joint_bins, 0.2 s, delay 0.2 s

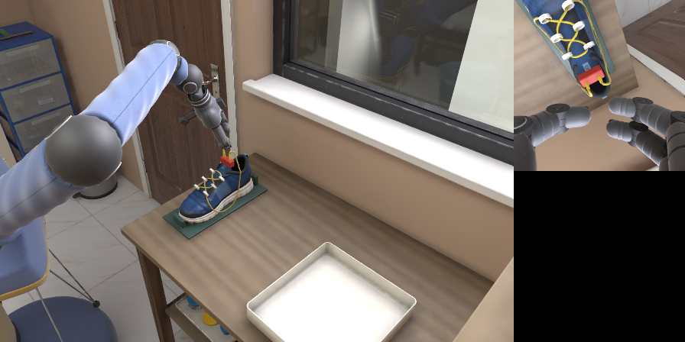R joints 142 40 -117 113 -63 18 87, 765 -159 244, 41 19 -89, 14 95 26, 19, tips 0 -21 159, 15 20 160, -15 20 160. Torso joints 398. Base. Camera 374 -1256 961, 33 74 -59, 91 -42 -2

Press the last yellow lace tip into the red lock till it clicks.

136 130 134 141 125 133 140 31 128 128 128 128 128 128 128 128 128 128 128 128 128
